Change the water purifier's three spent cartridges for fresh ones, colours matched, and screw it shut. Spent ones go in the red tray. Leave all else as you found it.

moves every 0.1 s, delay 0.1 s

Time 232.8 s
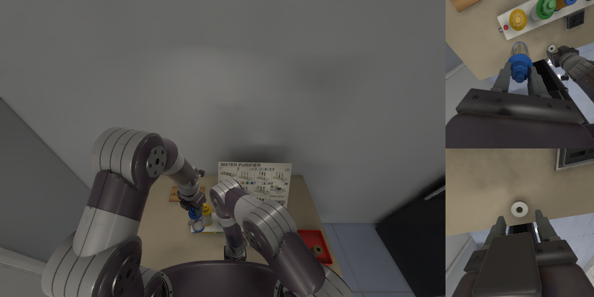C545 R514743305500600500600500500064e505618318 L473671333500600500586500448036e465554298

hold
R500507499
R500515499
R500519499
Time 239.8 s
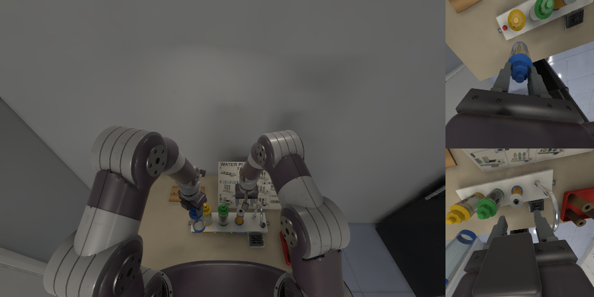C545 R527690351500600501600500501059e534573321 L474670332500600500584500446036e465553298

R541483479 L538499497500518500500
R547492477 L547499497500522500500
R549497476 L551499496500523499500
R550499474499501499500 L552499496500523499500
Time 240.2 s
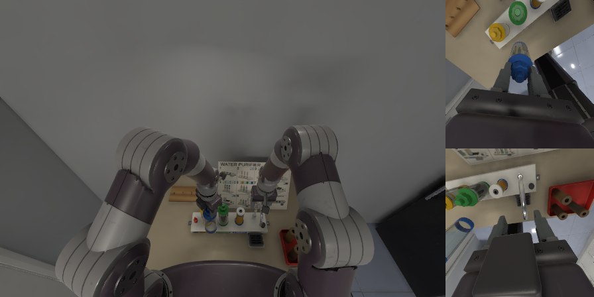C545 R545684343499600501600501503059e545564315 L491670332499600500566501425036e473554298

R550500474499502499500 L551499496500522499500
R548500475500503499500 L549499500500520498500
R544499477500504499500 L546499507500517498500
R537501480 L539500517500514499500
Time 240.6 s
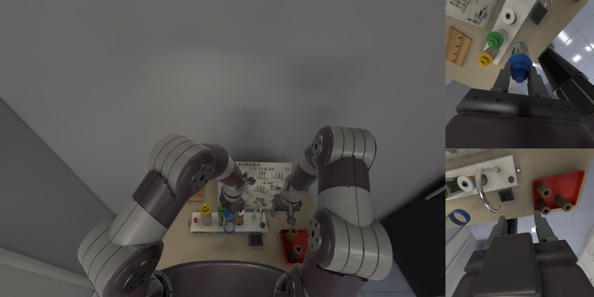C545 R565684334499600501600501499059e559561311 L512670332499600500540500408036e484558298

R529504484499502499500 L531500529500510499500
R520508489499500499500 L520499538500505498500
R511512494500498499500e513509508 L509499540e503511512
R503511497500497499500 L502499534501500499500e501515518
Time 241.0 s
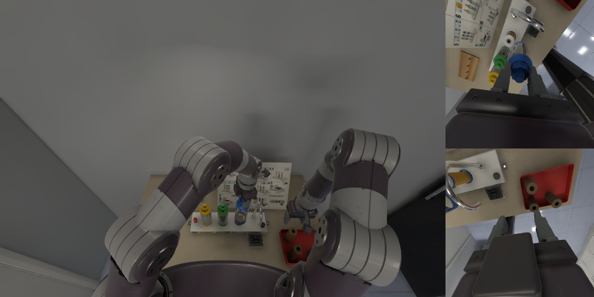C545 R576687328499600500600501498059e568562309 L523670345500600499529499404036e491565304

L499500525e501512514
L499499514e500507508
Le500503503
hold
